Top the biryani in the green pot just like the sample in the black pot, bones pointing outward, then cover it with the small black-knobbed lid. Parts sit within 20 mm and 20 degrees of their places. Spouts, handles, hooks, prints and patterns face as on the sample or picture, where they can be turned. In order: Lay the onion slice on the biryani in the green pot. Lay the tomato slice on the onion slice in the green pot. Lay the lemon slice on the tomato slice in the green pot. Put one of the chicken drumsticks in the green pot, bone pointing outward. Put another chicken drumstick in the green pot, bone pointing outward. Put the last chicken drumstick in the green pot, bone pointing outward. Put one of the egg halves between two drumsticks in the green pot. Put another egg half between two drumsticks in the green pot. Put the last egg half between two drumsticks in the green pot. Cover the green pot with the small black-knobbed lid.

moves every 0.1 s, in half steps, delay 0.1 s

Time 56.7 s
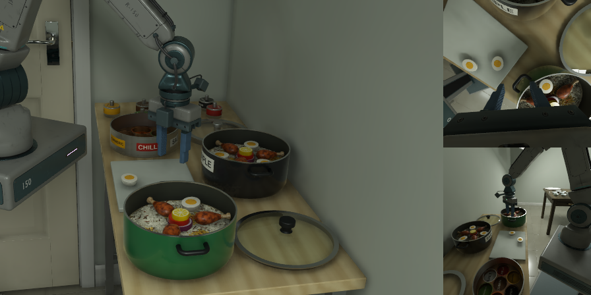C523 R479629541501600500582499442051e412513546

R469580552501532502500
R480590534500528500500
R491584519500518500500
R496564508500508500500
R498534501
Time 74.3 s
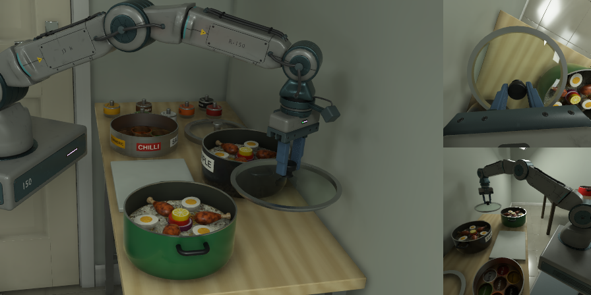C523 R540621515500600500428500430035e457556540

R413488479
R401496476
R395500475
R392506475
R394510474
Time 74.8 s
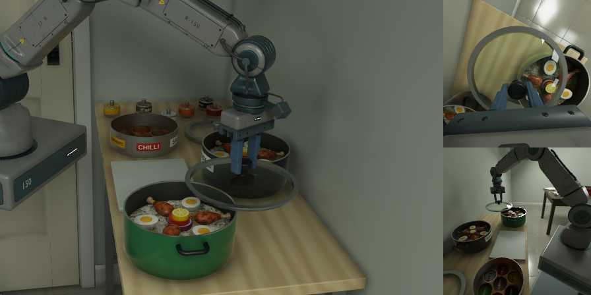C523 R515620509501600500428500430035e439533540

R397512474
R405512475
R421512481
R438510486
R464504492
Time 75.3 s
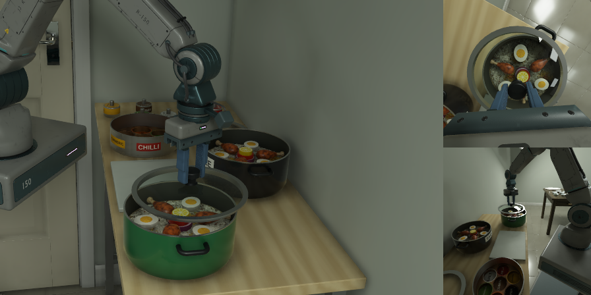C523 R490624503500600500428500430035e424521539

hold
R500498500
hold
R500500500
R502512499
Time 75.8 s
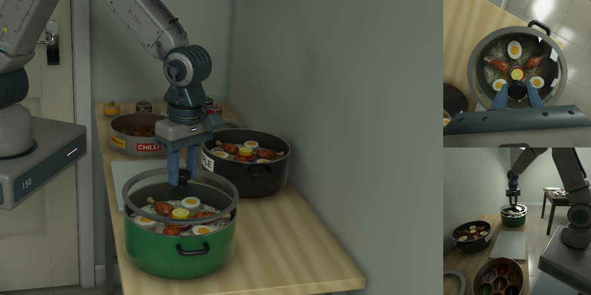C523 R487624502500600500428500430035e422519539

R502526499
R500528500
R500522500
R500514500
R500510500
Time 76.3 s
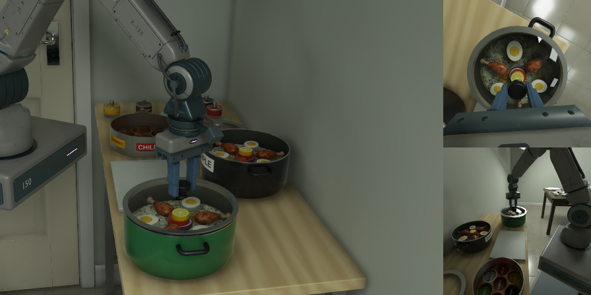C523 R487631502500600500428500430035e424521538

R500504500
hold
hold
R498504501500500500535
hold
hold
